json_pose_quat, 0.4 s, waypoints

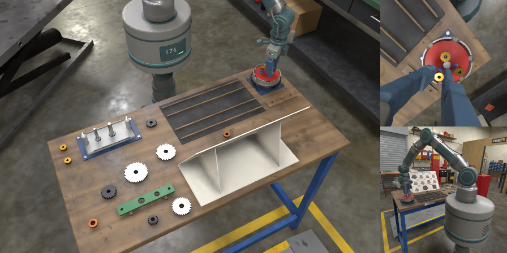R 573 268 88, 0 0 -100, -44 90 0, 18. Base. Camera 1384 -624 1084, -55 32 -77, 52 86 -1
{"arm": {"position": [0.573, 0.268, 0.088], "rotation": [0.001, -0.226, 0.974, 0.000], "gripper": 0.018}, "base": [0.000, 0.000, 0.000]}

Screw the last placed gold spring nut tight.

{"arm": {"position": [0.581, 0.269, 0.087], "rotation": [0.002, 0.185, 0.983, 0.002], "gripper": 0.000}}
